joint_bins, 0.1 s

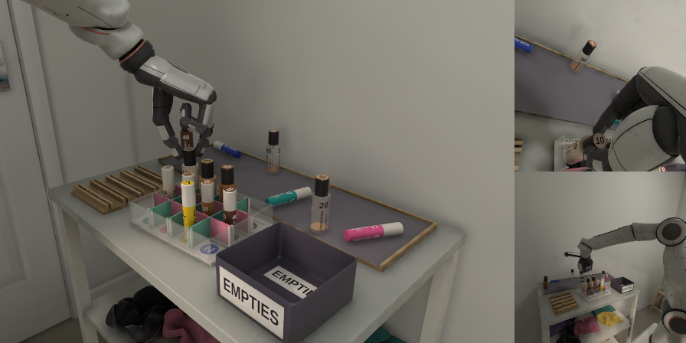R joints -25 8 102 -56 62 56, 630 158 922, 1 -2 -100, 88 -48 2, 8, tips 22 46 176, 22 86 178, 10 64 89, -14 61 79, -31 59 72. Torso joints 348. Base. Camera 115 -455 1200, 71 60 -38, 65 -76 1

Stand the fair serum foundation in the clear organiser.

128 129 129 128 127 129 0 128 128 128 128 128 128 128 128 128 128 128 128 128 128 128 128 128 128 128
